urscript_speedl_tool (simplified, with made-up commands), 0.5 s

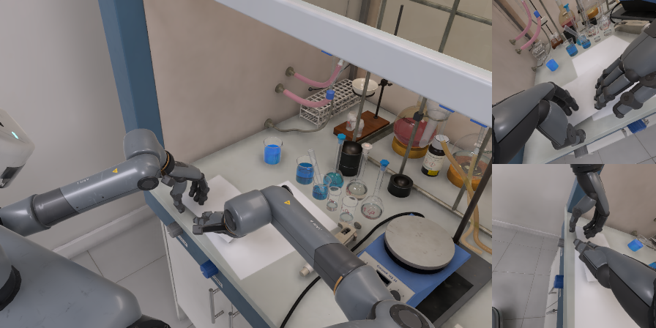R -65 775 632, -15 98 -14, -22 10 97, 26, tips 58 103 74, 33 142 96, 6 149 106, -22 144 97. L -137 751 764, -1 99 -11, -72 -8 -68, 38, tips 17 -20 123, 26 -74 125, 6 -75 125, -15 -74 121. Camera 799, 0 63 77, 100 -1 0

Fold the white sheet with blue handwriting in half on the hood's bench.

right: speedl(in_tool([-0.068, -0.090, -0.113, -0.06, 0.03, 0.30]), a=5)
right: rq_move(181)
right: set_thumb([0.000, 0.000, 0.000])
right: set_index([0.000, 0.000, 0.000])
right: set_middle([0.000, 0.005, -0.005])
right: set_ring([0.000, 0.000, 0.000])
left: speedl(in_tool([-0.044, 0.068, -0.141, 0.13, -0.10, -0.07]), a=5)
left: rq_move(71)
left: set_thumb([0.000, 0.021, 0.000])
left: set_index([0.002, -0.022, 0.000])
left: set_middle([0.000, -0.023, 0.001])
left: set_ring([-0.002, -0.022, 0.000])
